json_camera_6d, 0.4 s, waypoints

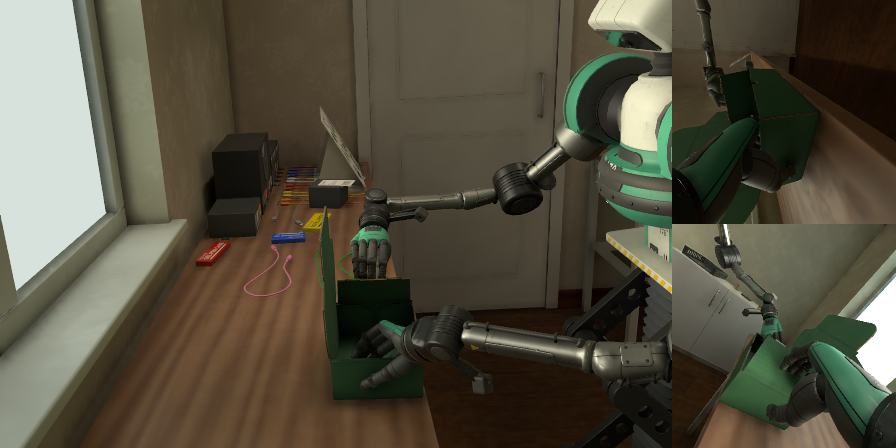R 87 121 1317, -1 96 -27, -12 -27 -96, 56, tips 15 11 125, 21 79 126, 3 83 125, -12 84 121, -26 82 111. L 54 257 1108, -69 64 33, -16 31 -94, 4, tips 16 -33 124, 23 -52 126, 4 -52 125, -13 -51 121, -27 -52 109. Base. Camera 1371, -5 -95 -30
{"right": {"position": [0.087, 0.121, 1.317], "rotation": [0.993, -0.022, -0.117, -0.119, -0.265, -0.957], "gripper": 0.056, "thumb": [0.015, 0.011, 0.125], "index": [0.021, 0.079, 0.126], "middle": [0.003, 0.083, 0.125], "ring": [-0.012, 0.084, 0.121], "little": [-0.026, 0.082, 0.111]}, "left": {"position": [0.054, 0.257, 1.108], "rotation": [0.701, 0.704, 0.112, -0.163, 0.312, -0.936], "gripper": 0.004, "thumb": [0.016, -0.033, 0.124], "index": [0.023, -0.052, 0.126], "middle": [0.004, -0.052, 0.125], "ring": [-0.013, -0.051, 0.121], "little": [-0.027, -0.052, 0.109]}, "base": [0.000, 0.000, 0.000]}

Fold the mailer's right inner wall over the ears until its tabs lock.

{"right": {"position": [0.084, 0.160, 1.300], "rotation": [0.999, -0.048, -0.017, -0.028, -0.250, -0.968], "gripper": 0.057, "thumb": [0.015, 0.011, 0.125], "index": [0.021, 0.085, 0.126], "middle": [0.004, 0.083, 0.125], "ring": [-0.012, 0.084, 0.121], "little": [-0.027, 0.086, 0.109]}, "left": {"position": [0.053, 0.258, 1.109], "rotation": [0.702, 0.704, 0.112, -0.163, 0.312, -0.936], "gripper": 0.000, "thumb": [0.015, -0.062, 0.112], "index": [0.019, -0.033, 0.117], "middle": [0.005, -0.048, 0.123], "ring": [-0.012, -0.047, 0.119], "little": [-0.027, -0.052, 0.109]}, "base": [0.000, 0.000, -0.001]}
